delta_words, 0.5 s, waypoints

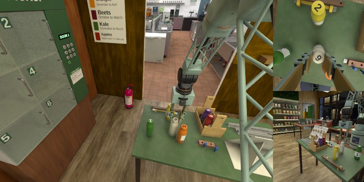R 275 646 585, 0 100 0, 99 0 -17, 40. Base. Camera 814, 0 57 82, 100 0 0

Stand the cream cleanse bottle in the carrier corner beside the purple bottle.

R right 49 up 67 away 26 cw 11 close 11 B500500500
